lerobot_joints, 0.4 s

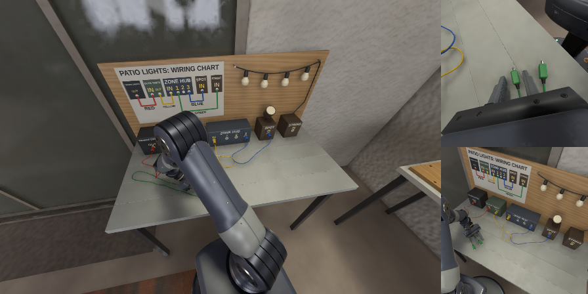R joints -27 50 87 154 -82 156, 408 56 17, -30 -64 -71, -90 43 0, 36. Torso joints 428. Camera 18 107 660, 67 -24 -70, -35 -94 -1
{"j1.pos": -26.9, "j2.pos": 50.1, "j3.pos": 87.4, "j4.pos": 153.6, "j5.pos": -82.1, "j6.pos": 155.7, "grip.pos": 33, "t1.pos": 427.5}

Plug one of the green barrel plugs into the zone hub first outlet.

{"j1.pos": -26.9, "j2.pos": 50.1, "j3.pos": 87.4, "j4.pos": 153.7, "j5.pos": -82.1, "j6.pos": 155.7, "grip.pos": 0, "t1.pos": 427.5}
